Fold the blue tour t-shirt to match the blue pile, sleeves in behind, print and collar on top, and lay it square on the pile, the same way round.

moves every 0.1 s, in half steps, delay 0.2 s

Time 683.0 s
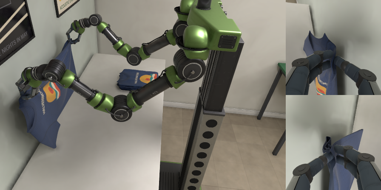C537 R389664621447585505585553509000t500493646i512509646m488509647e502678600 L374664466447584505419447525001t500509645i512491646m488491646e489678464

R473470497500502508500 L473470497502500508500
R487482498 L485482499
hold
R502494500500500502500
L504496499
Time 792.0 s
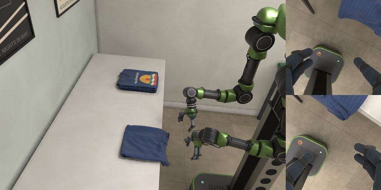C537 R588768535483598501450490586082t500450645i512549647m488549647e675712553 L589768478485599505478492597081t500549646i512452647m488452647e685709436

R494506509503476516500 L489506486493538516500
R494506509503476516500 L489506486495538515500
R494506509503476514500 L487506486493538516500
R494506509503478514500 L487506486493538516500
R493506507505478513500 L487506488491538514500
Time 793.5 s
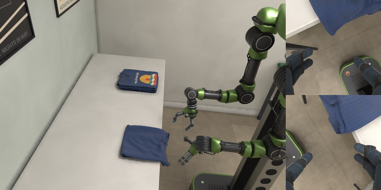C537 R583773540458591492419467548082t500450645i512549647m488549647e678712552 L580773470462592512558513580081t500549646i512452647m488452647e676711441

R492506510503474504500 L490508492489538506500
R492508510503474504500 L488508492491540508500
R494508509503474505500 L490508492491540508500
R496508509503474505500 L490508492493540507500
R496508509501474506500 L488506492493540507500
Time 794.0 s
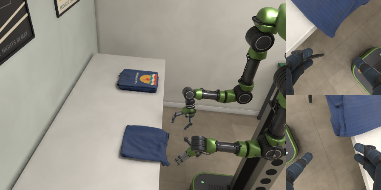C537 R581774542458590486412464531082t500450645i512549647m488549647e675712552 L577774468461591516577522559081t500549646i512452647m488452647e671712442

R494508509501474506500 L488508492494540509500
R494508509501474506500 L488508492494540509500
R492508510501474506500 L490508492494538511500
R494508509501472506500 L491508494496538511500
R494508509502472508500 L491508494496538511500
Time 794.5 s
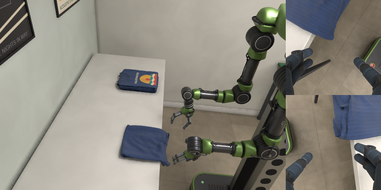C537 R579776544458588479410460513082t500450645i512549647m488549647e673712552 L574776467462589523590530533081t500549646i512452647m488452647e666712442

R494508509500472508500 L488508492496538511500
R494508509500474510500 L488508492496538513500
R494508509500474510500 L490508492497540515500
R494508509500472510500 L491508494497540515500
R494508509500472510500 L491508494497538515500
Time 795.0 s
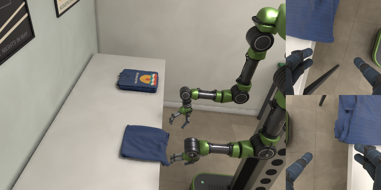C537 R577778546458586470411455495082t500450645i512549647m488549647e671712552 L572778465462587532592538506081t500549646i512452647m488452647e662712442

R494508509500472510500 L491508494497536515500
R494508509500472512500 L489510494497536517500
R493508507501472514500 L489508494498538519500
R493510507501472514500 L489508494498538519500
R493510507501472514500 L491508494498536519500
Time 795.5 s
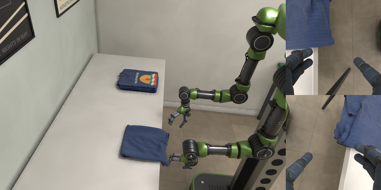C537 R576780547459582461418448477082t500450645i512549647m488549647e669712553 L569780464463583541585548480081t500549646i512452647m488452647e660712442

R493508507501470514500 L491508494498536519500
R493508507501470516500 L490508492498536519500
R493508507501470516500 L491508494500536518500
R493508507502472518500 L491510494500536518500
R493508507500472518500 L491510494500536520500
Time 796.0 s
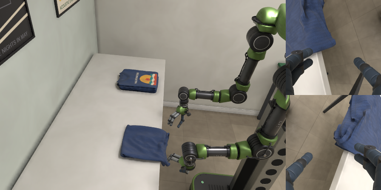C537 R574782549460578452431440460082t500450645i512549647m488549647e668712553 L567782463464579550569559458081t500549646i512452647m488452647e660712442

R494508509500472518500 L491508494500536520500
R494508509500470518500 L491508494500536520500
R493508507500470520500 L491508494502534520500
R493510507500472520500 L491508494502534522500
R493508505500472520500 L491508494504534522500
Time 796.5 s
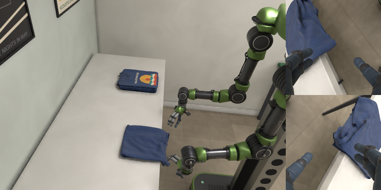C537 R572784550461573444449432447082t500450645i512549647m488549647e667712553 L564784462468574560546567442081t500549646i512452647m488452647e658712442

R493508505498472523500 L491508494505534524500
R493508507498472523500 L491508494505534524500
R493508507499472525500 L491508494505532524500
R493508507499472525500 L491508496505532525500
R493508505499474525500 L491508496505532525500
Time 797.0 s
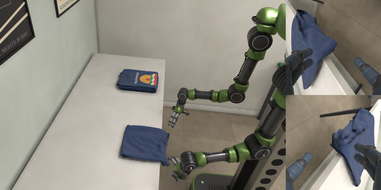C537 R570786552463566435472425440082t500450645i512549647m488549647e666712554 L562786461473567569519574436081t500549646i512452647m488452647e656712442

R493508505498476523500 L491508496507530525500
R495506505498478523500 L491508496507526523500
R497506505498482519500 L495506497506520519500
R498504502499488515500 L497504496505514513500
R500502502500494508500 L500500498502508508500
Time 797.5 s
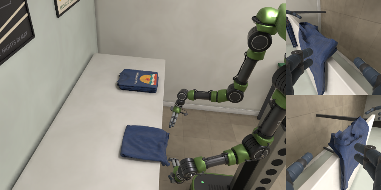C537 R569788553465559427498422438082t500450645i512549647m488549647e664712555 L560788460479559578491578438081t500549646i512452647m488452647e654712441

L500500498501504504500
hold
hold
hold
hold
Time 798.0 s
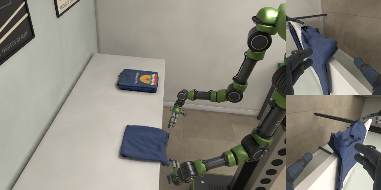C537 R568788553466557425506422438082t500450645i512549647m488549647e664712555 L559788460481556580482578441081t500549646i512452647m488452647e653712441

hold
L502498502
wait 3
R496502501497498505500t500496500i500504500m500504500 L498502500503502504500t500505500i500495500m500495500
R492508502494496509500t500495500i500506500m500505500 L492506502507502507500t500506500i500494500m500494500
R486514501491496514500i500505500 L486512503512504510500
R481518498489494516500 L481518506515504513500
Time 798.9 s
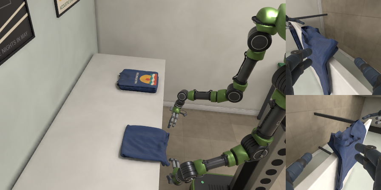C537 R568788553466556424507421439086t500448645i512551647m488551647e664712555 L559789460481556581481579441086t500552646i512449647m488449647e653712441

R476520495487494519500 L480520510516506517500
R474520491486494521500m500501500 L477520517518504517500
R472518481487496519500 L479520527516504517500
R473516469489496516500 L479516537513504514500
R477510456492498512500 L487512546508504511500
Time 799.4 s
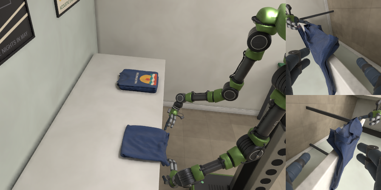C537 R563792552463544418520418447092t500445645i512554647m488554647e658711558 L555792463478544587471582451092t500555646i512446647m488446647e646711439

R484506450496498509500 L492506551505502507500
R489502447 L499504555
R493500446 L503500556502500502500
R495500446 L507498554
R496498450 L506498550
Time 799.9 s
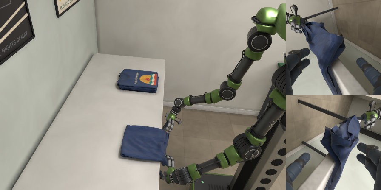C537 R558794542461537416527417451092t500445645i512554647m488554647e653711558 L552794473478538590465583457092t500555646i512446647m488446647e642710440

R496498460 L506500540
R498498472 L504498528
R501498484 L503498516
hold
hold
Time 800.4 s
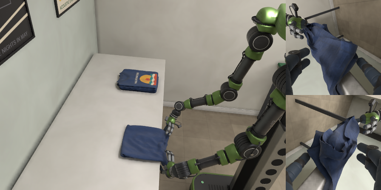C537 R557794533461537416527417451092t500445645i512554647m488554647e654711556 L553794482478537590465583457092t500555646i512446647m488446647e643711442

hold
R501500496t500505500i500496500m500496500 L500498500t500497500i500503500m500504500
R501500494500500498500t500506500 L500498502t500496500i500504500m500505500
R500500492t500506500i500495500m500495500 L501498504t500496500
Rt500506500i500495500m500495500 Lt500496500i500504500m500505500
R501500496t500506500i500495500m500495500 L503498504t500496500i500504500m500505500
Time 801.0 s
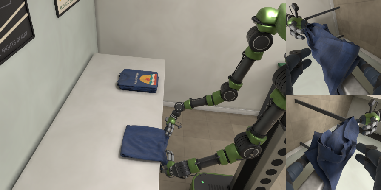C537 R557794532461537416527417451084t500450645i512551647m488551647e654711556 L553794483478537590465583457086t500552646i512449647m488450647e643711442

R502498498t500506500i500495500m500495500 Lt500496500i500504500m500505500
Rt500505500i500495500m500495500 Lt500496500i500504500m500505500
Rt500505500i500495500m500495500 Lt500496500i500504500m500505500
Rt500505500i500495500m500495500 Lt500496500i500504500m500505500
Rt500505500i500495500m500495500 Lt500495500i500505500m500505500
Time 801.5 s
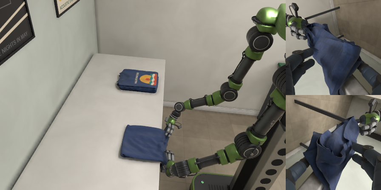C537 R557794532461538416527417451069t500458645i512544647m488544647e654711556 L553794483478537590465583457074t500547646i512454647m488456647e643711442

Rt500505500i500495500m500495500 Lt500495500i500505500m500505500
Rt500505500i500495500m500495500 Lt500495500i500505500m500505500
Rt500505500i500495500m500495500 Lt500495500i500505500m500505500
Rt500505500i500495500m500495500 Lt500495500i500505500m500505500
Rt500505500i500495500m500495500 Lt500495500i500505500m500505500
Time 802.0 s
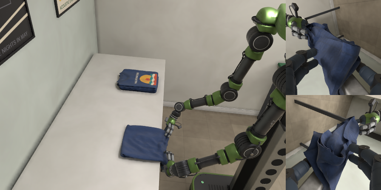C537 R557794532461538416527417451054t500465645i512537647m488537647e654711556 L553794483478537590465583457060t500540646i512461647m488464647e643711442

Rt500505500i500495500m500495500 Lt500495500i500505500m500505500
Rt500505500i500495500m500495500 Lt500495500i500505500m500505500
Rt500505500i500495500m500495500 Lt500495500i500506500m500505500
Rt500505500i500495500m500495500 Lt500494500i500506500m500505500
Rt500505500i500495500m500495500 Lt500494500i500506500m500505500
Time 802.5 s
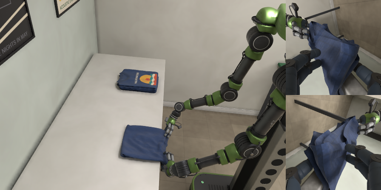C537 R557794532461538416527417451040t500473645i512530647m488530647e654711556 L553794483478537590465583457046t500532646i512468647m488471647e643711442

Rt500505500i500495500m500495500 Lt500494500i500506500m500505500
R502498500500502498500t500505500i500495500m500495500 L500498500500500498500t500494500i500506500m500505500
R502498500499502496500t500505500i500495500m500494500 L500498500499500496500t500494500i500506500m500505500
R502498500499500494500t500505500i500495500m500494500 Lt500494500i500506500m500505500
Rt500505500i500495500m500494500 L502498500499500496500t500494500i500506500m500505500
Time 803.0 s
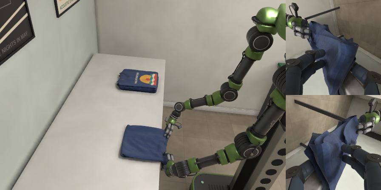C537 R557794532461538416526417451025t500480645i512522647m488523647e654711556 L553794483478537590465583457029t500523646i512477647m488478647e643711442

R500496500499500496500t500505500i500495500m500494500 L502496500499500496500t500494500i500506500m500506500
R500496500499500496500t500505500i500495500m500494499 L502496500499500494500t500494500i500506500m500506500
R500496500499500494500t500505500i500495500m500493499 Lt500494500i500506500m500506500
Rt500505500i500495500m500493499 L502498500499500494500t500494499i500506499m500507499
R502498500501500494500t500505500i500494500m500493499 Lt500494499i500506499m500507499
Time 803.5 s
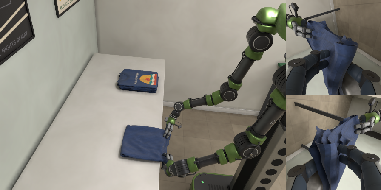C537 R557794532463538416523416451012t500487646i512515647m488517647e654711556 L553794483479539590468584456013t500515646i512486647m488484647e643711442

Rt500506500i500494500m500497499 L500498500499500496500t500494500i500506500m500508499
R500496500501500496500t500507499i500493499 L502498500499500496500t500494500m500503499
R502498500499500496500t500502499i500492499 Lt500499499i500507499
Ri500491498 Li500509498
Rt500514493i500488494m500487495 Li500509498
